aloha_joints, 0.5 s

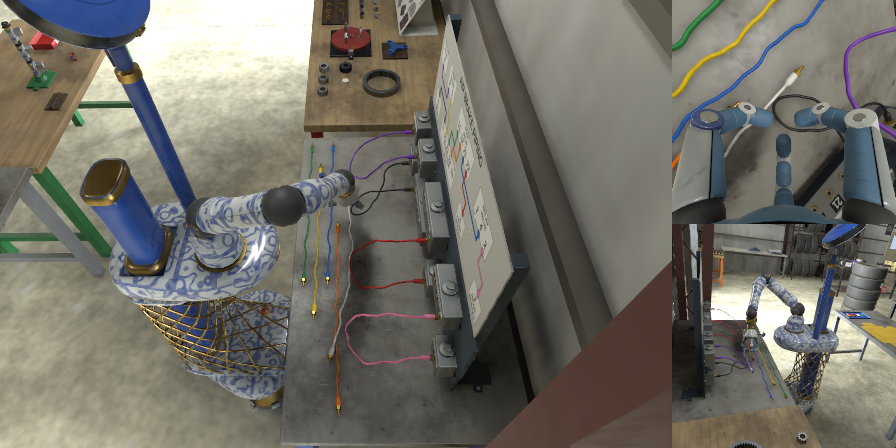R joints 31 52 63 119 -46 26 32, 448 241 101, 4 47 -88, 91 35 23, 27, tips 0 -21 132, 19 10 132, -19 10 133. Torso joints 572. Base. Camera 475 -745 1305, -4 59 -81, 100 3 -3
[0.539, 0.902, 1.099, 2.081, -0.799, 0.455, 0.562, 0.19, 0.000, -0.021, 0.132, 0.019, 0.010, 0.132, -0.019, 0.010, 0.133, 0.572, 0.000, 0.000, 0.000]

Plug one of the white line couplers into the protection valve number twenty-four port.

[0.243, 1.046, 0.983, 1.881, -0.896, 0.542, 0.536, 0.19, 0.000, -0.021, 0.132, 0.018, 0.010, 0.132, -0.019, 0.011, 0.133, 0.572, 0.000, 0.000, 0.000]
